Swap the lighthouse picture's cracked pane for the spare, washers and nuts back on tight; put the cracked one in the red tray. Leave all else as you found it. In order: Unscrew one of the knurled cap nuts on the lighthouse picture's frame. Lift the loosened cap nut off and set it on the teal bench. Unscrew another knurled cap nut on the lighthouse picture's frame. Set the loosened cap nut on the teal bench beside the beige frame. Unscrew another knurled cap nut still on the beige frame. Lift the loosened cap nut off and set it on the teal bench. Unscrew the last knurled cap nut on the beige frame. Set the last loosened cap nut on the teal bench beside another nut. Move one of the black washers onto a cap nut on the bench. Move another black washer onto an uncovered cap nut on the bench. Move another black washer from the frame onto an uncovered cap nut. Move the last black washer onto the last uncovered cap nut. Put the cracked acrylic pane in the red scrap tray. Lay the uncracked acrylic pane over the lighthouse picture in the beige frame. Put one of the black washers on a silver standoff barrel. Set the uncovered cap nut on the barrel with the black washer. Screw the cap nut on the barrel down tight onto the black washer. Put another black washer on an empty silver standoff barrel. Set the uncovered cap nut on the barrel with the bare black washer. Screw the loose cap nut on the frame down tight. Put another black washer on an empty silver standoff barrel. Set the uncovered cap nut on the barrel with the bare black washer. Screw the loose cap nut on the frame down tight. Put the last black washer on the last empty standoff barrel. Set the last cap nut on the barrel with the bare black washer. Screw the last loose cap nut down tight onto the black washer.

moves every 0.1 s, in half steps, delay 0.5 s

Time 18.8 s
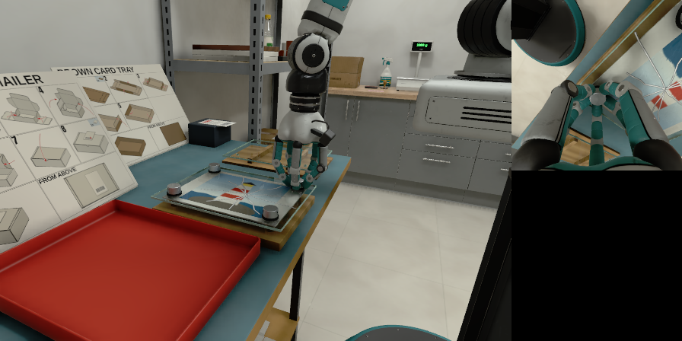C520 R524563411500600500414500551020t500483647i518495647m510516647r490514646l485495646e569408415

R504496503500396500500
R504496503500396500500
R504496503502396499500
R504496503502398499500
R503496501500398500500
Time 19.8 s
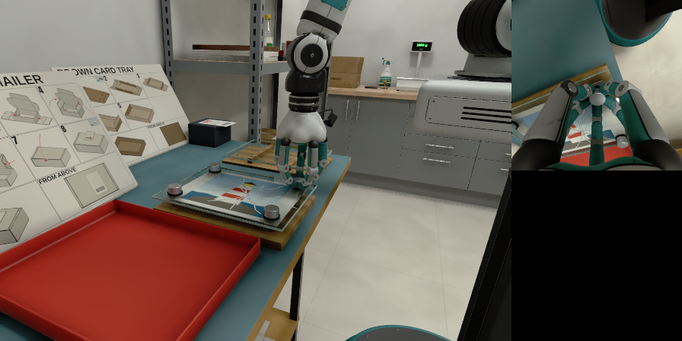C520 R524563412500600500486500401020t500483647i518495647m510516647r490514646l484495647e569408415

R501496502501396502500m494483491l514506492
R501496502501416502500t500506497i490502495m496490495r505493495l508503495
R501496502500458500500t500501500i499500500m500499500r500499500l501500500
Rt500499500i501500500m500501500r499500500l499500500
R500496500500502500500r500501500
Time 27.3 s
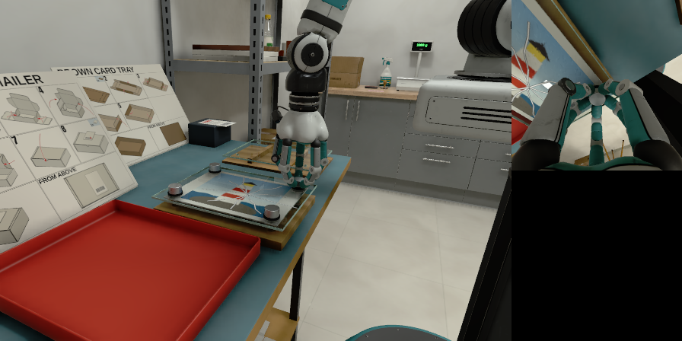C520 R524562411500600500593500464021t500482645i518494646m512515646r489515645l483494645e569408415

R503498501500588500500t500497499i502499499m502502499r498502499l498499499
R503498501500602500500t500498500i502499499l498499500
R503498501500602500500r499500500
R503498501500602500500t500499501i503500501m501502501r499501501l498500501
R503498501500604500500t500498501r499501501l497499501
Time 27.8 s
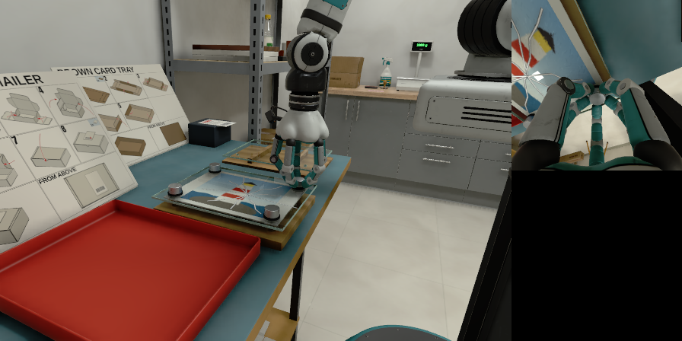C520 R524562412501600500594500467025t500480645i519493646m513517646r488517645l481494645e569408415

R503498501500604500500t500498501i502500501m500502501r499502501l497499501
R503498501500602500500t500498501r499502501
R503500501500602500500m500501500
R503500501500604500500r499501501l499500501
R503498501500604500500
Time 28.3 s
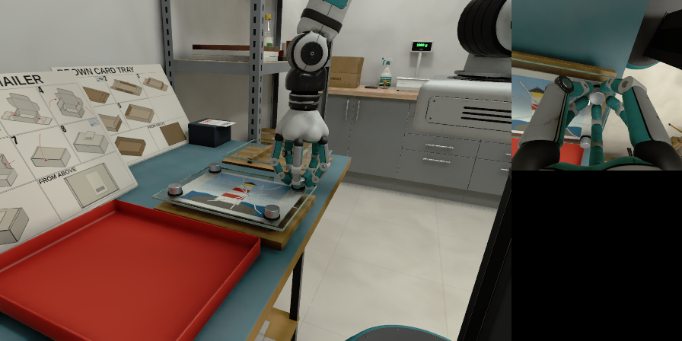C520 R524562412500600500528500404030t500477646i522492646m515519646r487518645l479493645e569408415

R503498501500602500500i501500500
R504498500500602500500
R504498500500604500500
R503498501500604500500
R503498501500604500500
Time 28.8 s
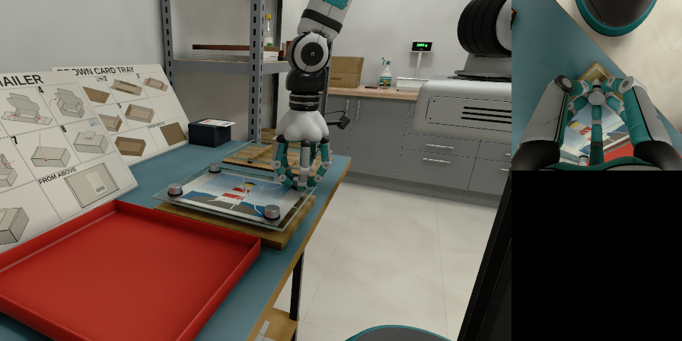C520 R524562412500600500435500424034t500475647i523492647m515520646r485520646l476492646e569408415

R503498501500602500500
R502498499500602500500
R502498499500604500500
R503498501500604500500
R503498501500602500500
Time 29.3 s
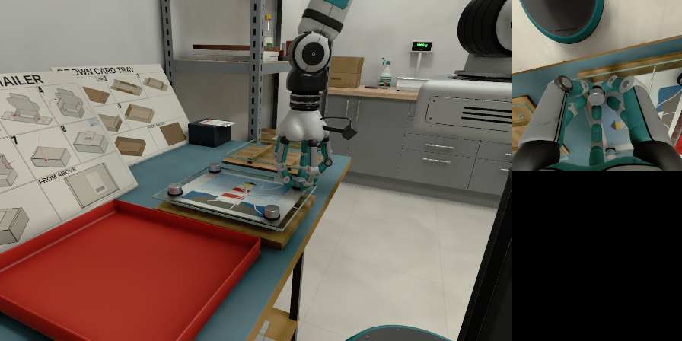C520 R524562412500600500401500511034t500475647i524492647m515521646r485520647l476492647e570408415

R501498502500602500500
R501498502501604502500
R503498501501604502500
R502498499500602500500
R502498499500602500500
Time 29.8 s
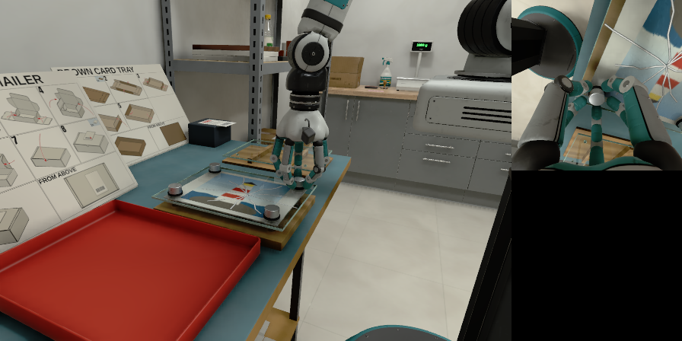C520 R524562411500600500454500589034t500475647i524492647m515521646r485520647l476492647e570408415

R503498501500604500500
R503498501500604500500t500501500l501500500
R503498501500576500500t500504500i496501500m498497500r502497500l504501500
Rt500505500i495501500m497496500r503496500l505502500
Rt500505500r503496500l505502500
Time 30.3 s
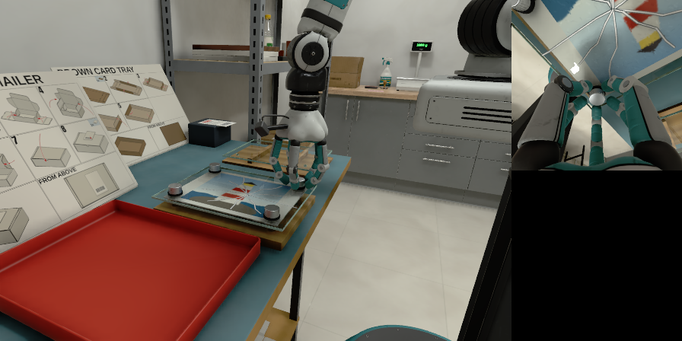C520 R524562411500600500547500588034t500475647i524492647m515521646r485520647l476492647e570408415

Ri495501500m497496500r503496500l504501500
Rt500504499i495502498m497496498r503496498l505502498
Rt500507497i491503495m494492495r506492495l510503495
Rt500508495i489504493m493490493r507490493l511504493
R503498501501474502500t500506497i492503496m495493496r505493496l508502496
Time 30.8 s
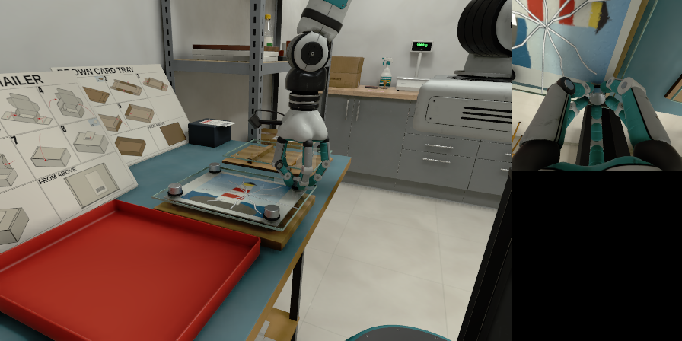C520 R524562411501600500590499543028t500479647i521493647m513518647r487518647l479493647e569408415

R503496501501432502500m495493496r505493496
R503496501500404500500t500506497i492502496m496492496l508503496
R503496501500396500500t500507496i490502494m495490494r507492494l509504494
R503496501500396500500t500509495i488503493m494489493r508490493l511505493
R502496499500396500500i487503493m493488493r509490493l512505493
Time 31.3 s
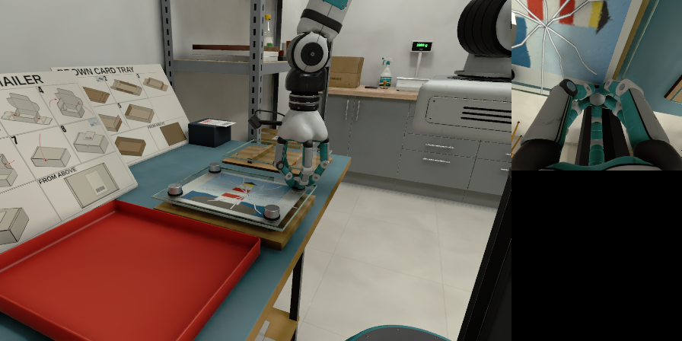C520 R524562411501600500589499546021t500482646i518494646m511516646r489515646l483495646e569408415

R500496500500396500500t500509495
R501496502500396500500
R501496502498396501500
R501496502498398501500
R502496499500398500500
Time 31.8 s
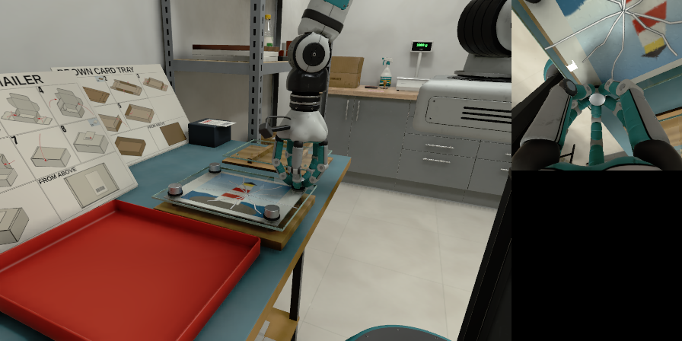C520 R524562411500600501519499598021t500482646i518494645m511516646r489515646l483494646e570408415

R502496499500396500500
R500496500500396500500
R501496502500396500500
R501496502500396500500
R501496502500396500500
